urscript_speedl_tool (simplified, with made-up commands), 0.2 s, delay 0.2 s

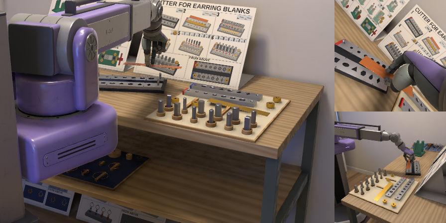R -55 521 1777, -5 100 0, 19 1 98, 13, tips 16 34 120, 23 59 122, 6 66 122, -8 28 64, -17 31 57. Base. Camera 626, 0 37 93, 100 -1 0

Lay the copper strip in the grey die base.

speedl(in_tool([0.157, 0.107, 0.007, 0.03, 0.01, -0.16]), a=5)
rq_move(254)
set_thumb([0.000, 0.000, 0.000])
set_index([0.000, 0.000, 0.000])
set_middle([0.000, 0.000, 0.000])
set_ring([0.000, 0.000, 0.000])
set_little([0.000, 0.000, 0.000])
set_base([0.000, 0.000, 0.00])
